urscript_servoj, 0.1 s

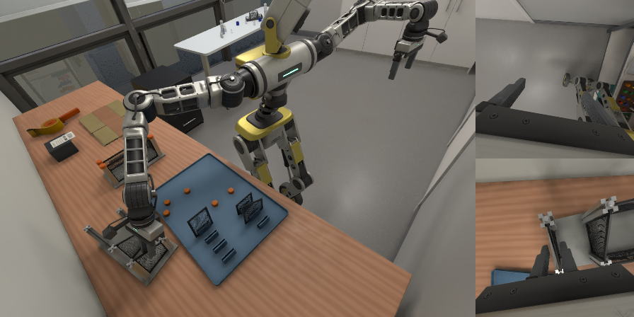R joints 67 111 -89 88 -97 56 51, 235 -704 915, 13 -32 -94, -92 -38 0, 22. L joints 39 103 -24 116 106 -99 21, 300 431 1069, 0 0 -100, 0 -100 0, 110. Torso joints 417. Base. Camera 676 -583 1551, -63 34 -70, 58 80 -13
servoj([1.1680, 1.9394, -1.5480, 1.5387, -1.6971, 0.9849, 0.8825]) # right
rq_move(203) # right
servoj([0.6787, 1.7910, -0.4228, 2.0325, 1.8448, -1.7286, 0.3690]) # left
rq_move(0) # left
set_torso([0.417])
set_base([0.000, 0.000, 0.0000])

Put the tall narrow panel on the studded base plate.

servoj([1.1917, 1.9805, -1.4816, 1.6102, -1.7177, 1.0817, 0.9212]) # right
servoj([0.6778, 1.7889, -0.4192, 2.0313, 1.8449, -1.7319, 0.3701]) # left
